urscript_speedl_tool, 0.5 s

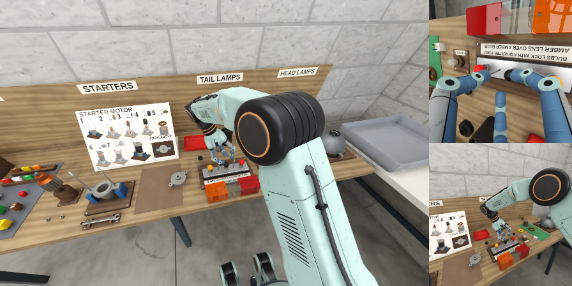R 53 494 425, 46 88 -15, -84 48 26, 35, tips 0 -26 146, 22 13 147, -22 13 147. Base. Camera 615, 0 69 72, 100 0 0

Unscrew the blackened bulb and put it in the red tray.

speedl(in_tool([0.000, 0.039, 0.071, 0.00, 0.00, 0.00]), a=5)
rq_move(190)
set_thumb([0.000, 0.000, 0.000])
set_index([0.000, 0.000, 0.000])
set_middle([0.000, 0.000, 0.000])
set_base([0.000, 0.000, 0.000])
